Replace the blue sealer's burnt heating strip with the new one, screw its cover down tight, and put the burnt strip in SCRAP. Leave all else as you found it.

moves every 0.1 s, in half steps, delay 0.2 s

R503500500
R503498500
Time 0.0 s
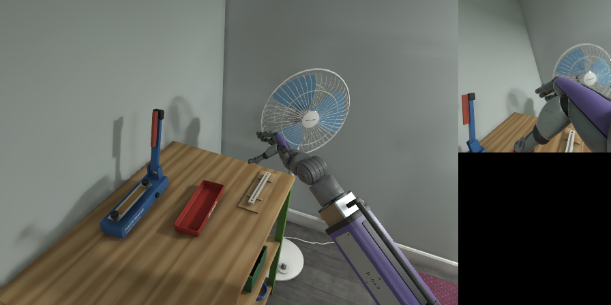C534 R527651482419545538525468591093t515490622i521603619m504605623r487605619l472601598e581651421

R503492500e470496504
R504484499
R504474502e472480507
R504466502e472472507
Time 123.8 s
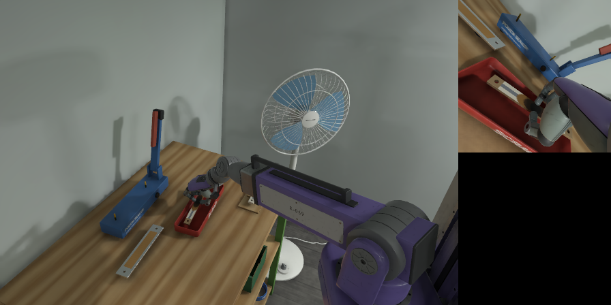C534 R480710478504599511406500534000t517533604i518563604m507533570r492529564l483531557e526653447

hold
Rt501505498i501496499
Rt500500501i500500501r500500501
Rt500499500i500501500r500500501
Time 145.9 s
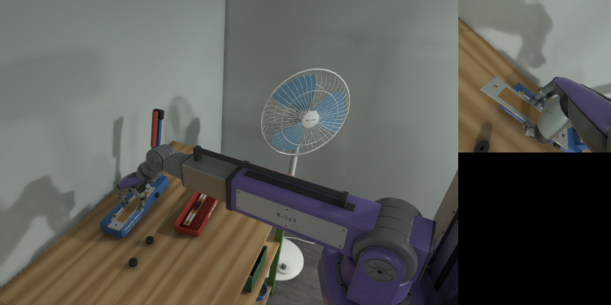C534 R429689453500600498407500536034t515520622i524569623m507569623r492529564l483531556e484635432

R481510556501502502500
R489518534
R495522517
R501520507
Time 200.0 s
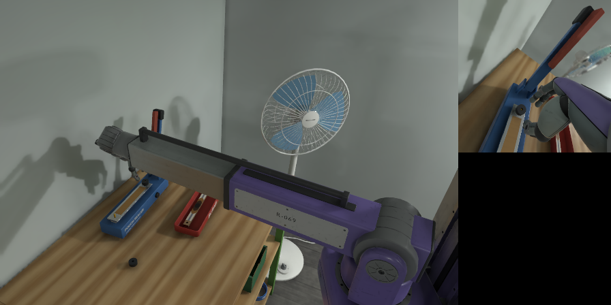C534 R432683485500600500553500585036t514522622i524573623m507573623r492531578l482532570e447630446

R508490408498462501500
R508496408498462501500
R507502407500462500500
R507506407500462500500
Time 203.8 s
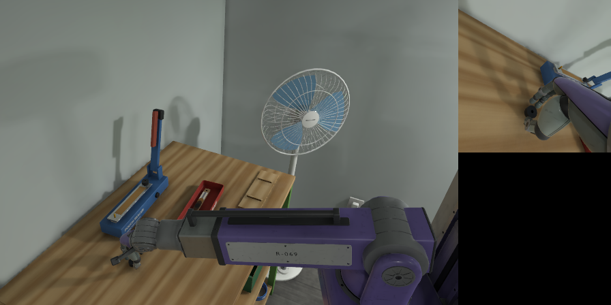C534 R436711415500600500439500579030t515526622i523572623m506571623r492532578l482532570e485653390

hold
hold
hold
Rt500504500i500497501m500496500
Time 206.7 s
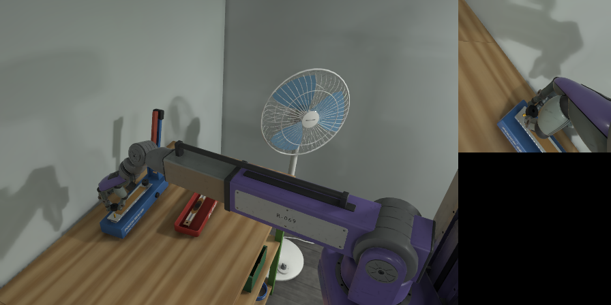C534 R416688448500600500400500507017t515530622i524562623m506562623r492529565l484531556e471634437

hold
hold
hold
hold
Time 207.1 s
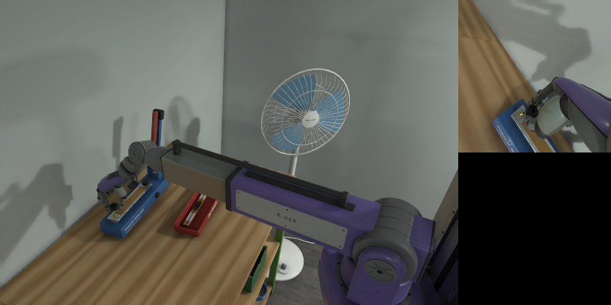C534 R415690450500600500400500501017t515530622i524562623m506562623r492529565l484531556e470636440

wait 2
R502506493
R503512487
R501512489
R502510496
R503508500
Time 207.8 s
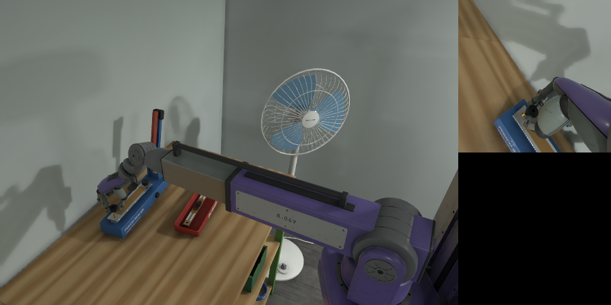C534 R415691448500600500400500501017t515530622i524562623m506562623r492529565l484531556e470637439

R503508500
R501506502
R501506502
R503506500
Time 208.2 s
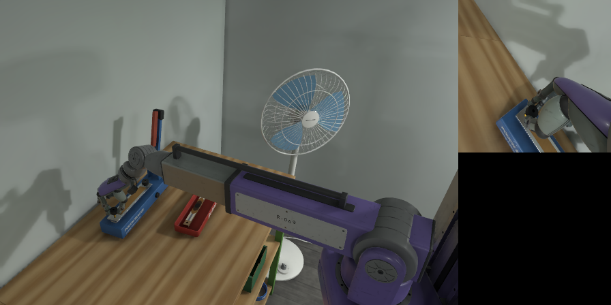C534 R415693448500600500400500501017t515530622i524562623m506562623r492529565l484531556e470638438

R503506500
Ri498490498l500500501
hold
hold
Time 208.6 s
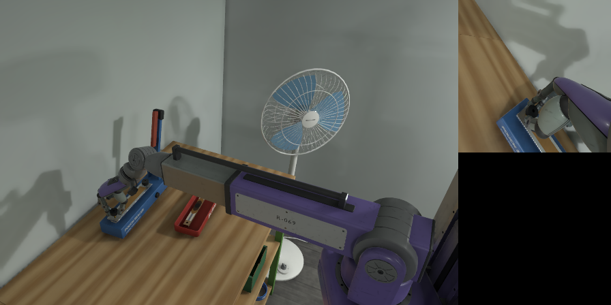C534 R415694448500600500400500501017t515530622i524562623m506562623r492529565l484531556e470639438

R502504499t503521492i497489497m500491496
R502508499t503522492i497488497
R503510500
R503508500t503522491
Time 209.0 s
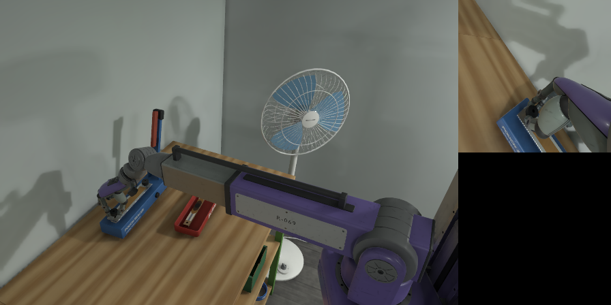C534 R415694448500600500400500501017t515530622i524562623m506562622r492529565l483531557e470640438

R503506500
R503504500500504500500
R503502500499532498500
R503502500499564498500
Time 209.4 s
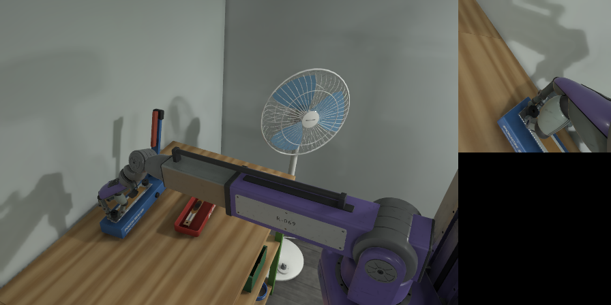C534 R415696448500600500400500502016t515530622i523562623m506562622r492529565l483531557e470641438

R503502500500590500500
R502502499501604502500
R502502499501614502500
R502502499502618499500
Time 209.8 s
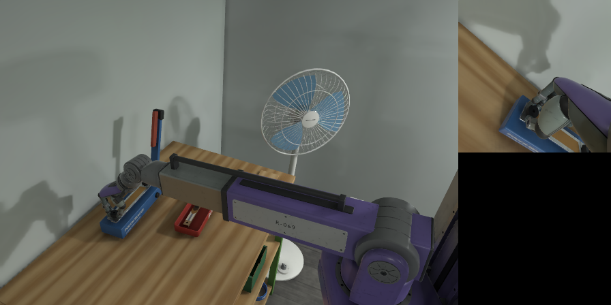C534 R415696448501600499411501546016t515531621i524562623m506563622r492529565l483531557e469641430

R502502499502620499500
R503502500502620499500
R503502500502620499500
R503502500502620499500
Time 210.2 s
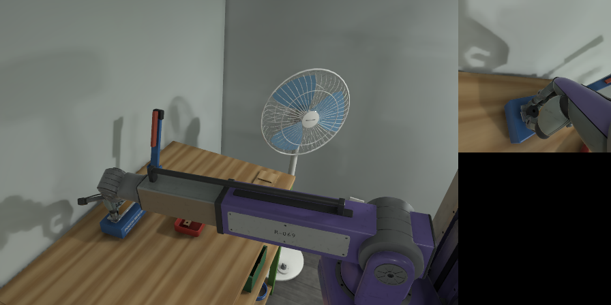C534 R415696448499600499473501596016t515531621i524562623m506563622r492529565l483531557e457641416

R502502499500618497500
R502502499500614497500
R502502499500576497500
R502502499499532498500
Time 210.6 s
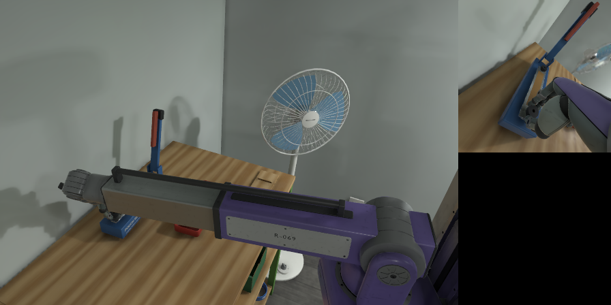C534 R415696448499600500553501585016t515531621i524562623m506563622r492529565l483531557e436641414

R502502499499508498500
hold
hold
Rt502512496i499493498m500495498r500500499
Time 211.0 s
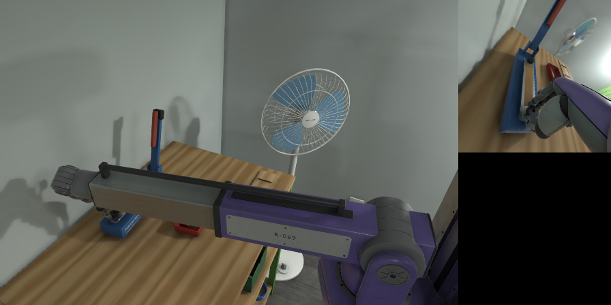C534 R415696448500600501572500570016t515531621i524562623m506563622r492529565l483531557e427641418

R502502499498496501500t500501500i500499500m500499500r500500499l501500500
R502502499498492501500t500499500i500501500m500501500r499500500l500500499
R502502499500484500500r499500500l499500500
R502502499500466500500t500499500i499500500m500501500r501500500l500500501
R503500500500444500500i499500500m500501500r501500500l500500501
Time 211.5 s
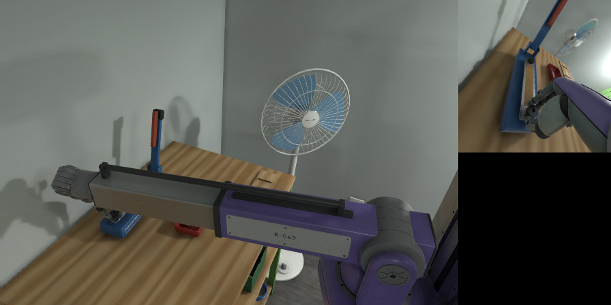C534 R415696448500600500570500572019t515530622i524563623m506564623r492529565l483531556e428641418

R503500500500418500500t500495500i499504500m500504500
R503500500500396500500t500495500i500507500m500506500r499501506l500501504
R503500500501384502500i500506499m500504500l500500508
R503498500500380503500t500499500i501502499l500501510
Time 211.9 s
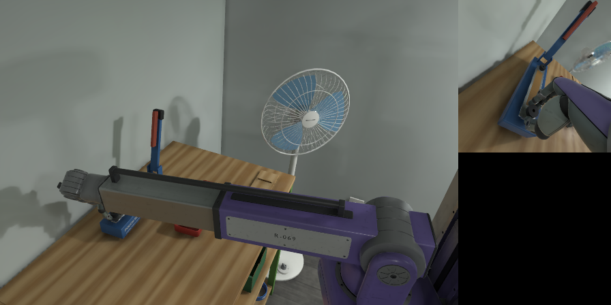C534 R415696448500600500539500592023t515528622i523565623m506566623r493529565l483531557e436641414

R503498500500380503500t500501500r500501503l500500506
R503498500500382503500r500501503
R504498502500384503500r500501503l500501502
R503498503500386503500r499501503l500501502
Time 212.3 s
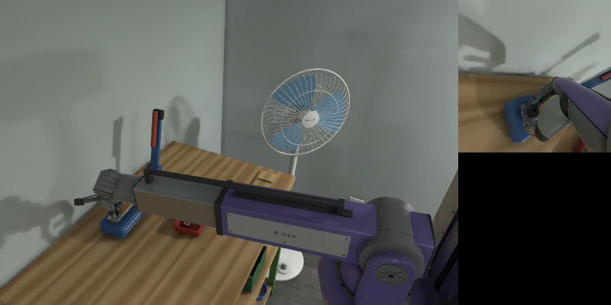C534 R415696448501600499460501592031t515524622i524570623m506570623r492530572l482531565e458641415

R504498505500384503500r499501503l500501502
R501498504498382504500l500501502
R501498504497382503500r500500502l500501502
R500498503497380503500
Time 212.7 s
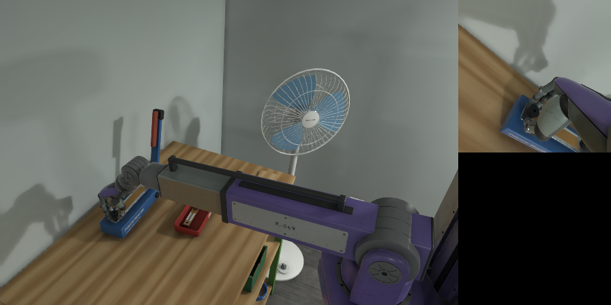C534 R416696448502600501406502534030t515525622i524570623m506570623r491531576l482532567e469641430

R501498502496380501500
R501498502496382501500l500500502
R501498502497384500500
R503496503497392500500l500500501
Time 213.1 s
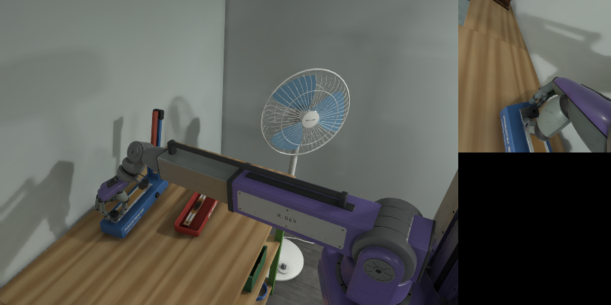C534 R416696448501600501411501454030t515525622i524570623m506570623r491531578l482533569e464641449

R501498502497428500500
R501498502
R503500500499494498500
hold
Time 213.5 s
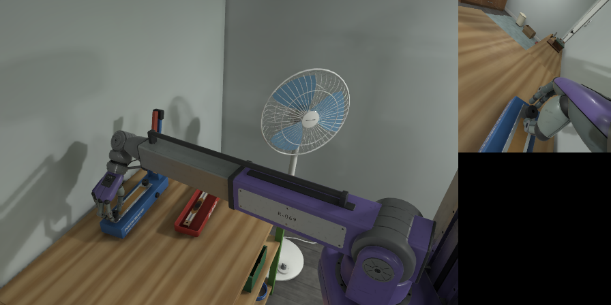C534 R415696448499600501462500407030t515525622i524570623m506570623r491531578l482533570e449641461

hold
Rt500503500m501497500
R501500502500502500500t500504500i500496500m501495500
R501500502500504500500t500504500i500493500
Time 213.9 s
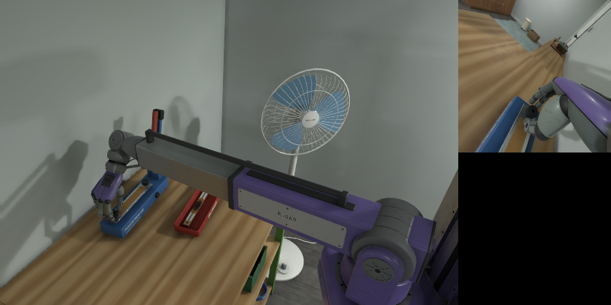C534 R415696448500600500465500406030t515525622i524570623m506570623r491531578l482533570e448641461

R503500500500510500500t500504500i500492500m500495500
R502500499500530500500t500499500i500497500m500496500
R502500499500558500500t500501500i499501500m500499500
R503500500500586500500t501510497i499498499m499497498r500500498l501499499
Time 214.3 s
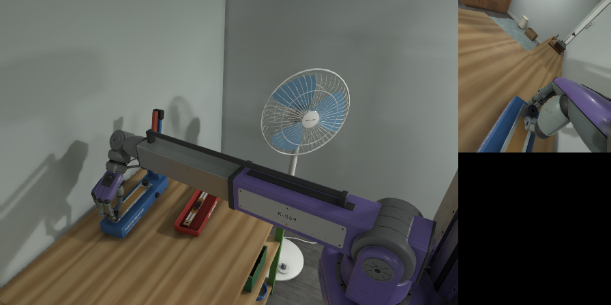C534 R415696448500600500460500409021t515528622i524564623m507564623r491531578l482533570e448641461

R504500499500606500500t502519493i498493498m499493496r500499496l501499497
R504500499501616502500t502522491i498489497m499489495l502499496
R502500499501620502500t503520492r500499496l502499496
R502500499503620503500t503519493i499489497r500499496l502500496
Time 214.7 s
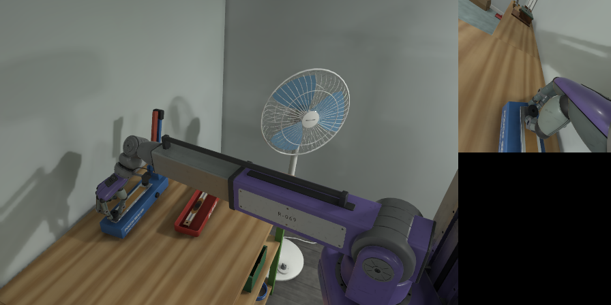C534 R415696448502600500414501449018t514531621i524564622m506563622r491531576l482532568e460641454

R502498499503618503500r500499496l501499496
R502498499501616502500r500499496l501499496
R502500499503614500500r500499496l500499496
R500500497503616500500r500499496
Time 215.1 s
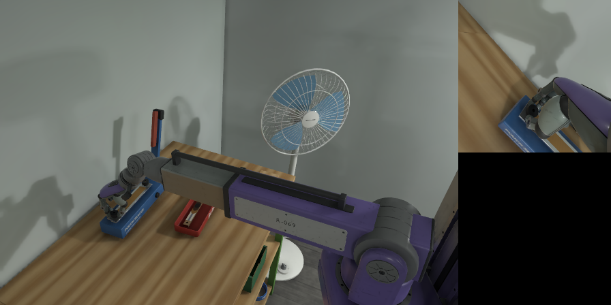C534 R416696448501600499404501529016t514532621i524563622m506563622r491530572l484531562e470641435

R500498497503618500500i497489497r500499496l500500498
R500498500503620500500r500499496l500501498
R500500500503618497500
R500498500503618497500r500500496
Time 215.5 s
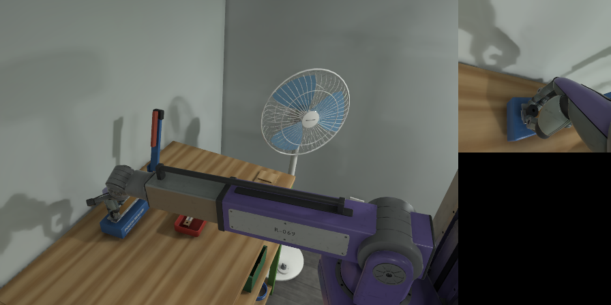C534 R416696448499600498456501590016t514532621i524564622m506563622r492528568l483530559e462641418

R500498500500620497500
R501500502500618497500
R501498502500610497500
R503498500500574497500
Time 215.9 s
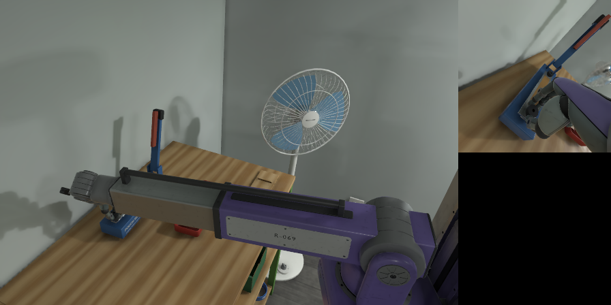C534 R415696448499600499536501593017t514532621i524564622m506563622r492528565l483531557e441641413

hold
R503498500
hold
hold
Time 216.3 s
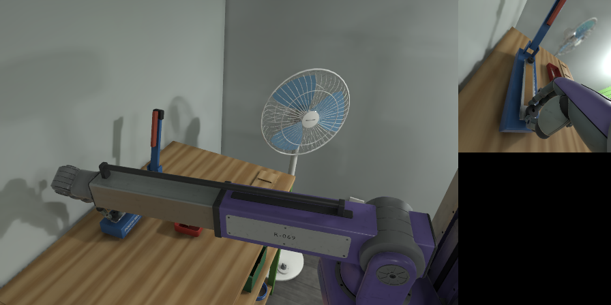C534 R415696448499600500571500570017t515531621i524564622m506562622r492528565l483531557e427641418

Rt502511497i499493499m500495499
R503500500500498500500t500501500i500499500m500499500r500500499
R503500500500494500500t500499500i500501500m500501500r500500499
R502500499500484500500r499500500
R500500500500466500500t500500499i500501499m500501499r499500500
R501500502500444500500t500499500i500501500m500501500r500500499
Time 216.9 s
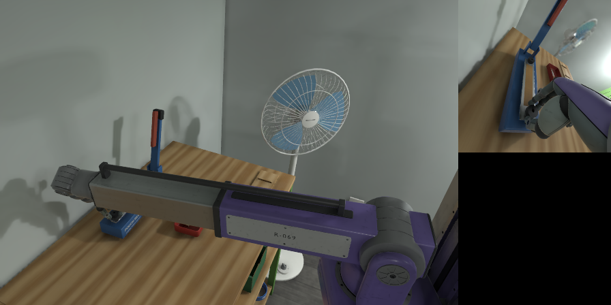C534 R416696448500600500570500571019t515530622i524565623m505563622r492528565l483531557e428641418

R503500500500418500500t500497500i500503500m500503500r500500499
R503500500500396500500i500502500
R503500500501384502500i499500500
R503500500500380503500t500499500i499500500m500501500r500500503l500500505
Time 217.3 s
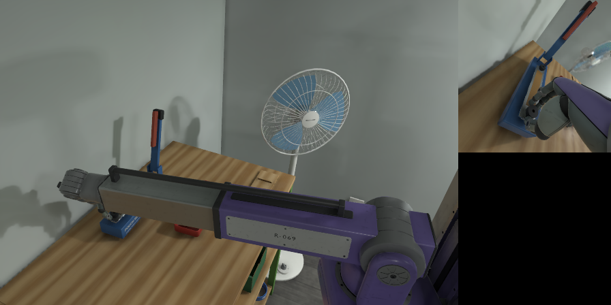C534 R415696448500600500539500592023t515528622i524566623m505565622r492528566l483531557e436641414

R503500500500380503500i500501500m501502500r500501506
R503500500500382503500l499501509
R503498500500384503500i501502500r500501503l500500505
R503498500498386504500r500501503l500500503
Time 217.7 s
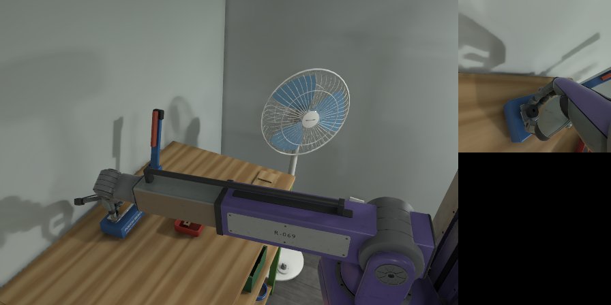C534 R415696448502600499460501591026t515526622i523567623m506568622r492528569l483531560e458641416

R503498503498386504500r500501503l500501502
R501498504498382504500r500501503l500501502
R501498504497380503500r500501503l500501502
R500498503497382503500r500501503l500501505
